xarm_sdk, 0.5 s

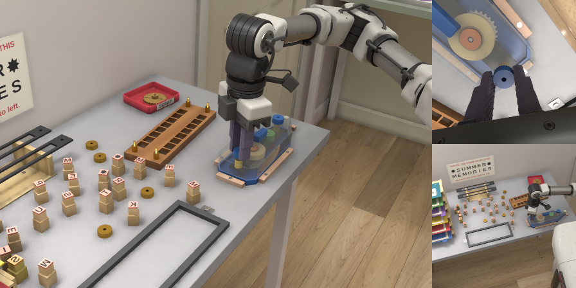R 576 210 61, 0 0 -100, -94 34 0, 23. Camera 60 888 602, 55 -65 -53, -74 -67 5
arm.set_servo_cartesian([575.6, 209.7, 61.4, 179.9, 0.1, -109.8])
arm.set_gripper_position(182)

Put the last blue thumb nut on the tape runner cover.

arm.set_servo_cartesian([575.5, 209.9, 57.7, 179.9, 0.1, -97.6])
arm.set_gripper_position(136)
